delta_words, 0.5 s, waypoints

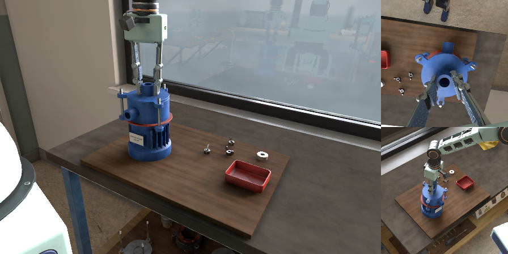R -107 212 701, 0 100 1, -99 0 13, 33. Base. Camera 423, 2 42 91, 100 -4 0

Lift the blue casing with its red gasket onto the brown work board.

R right 5 up 108 near 6 tipaway 0 close 11 B500500500
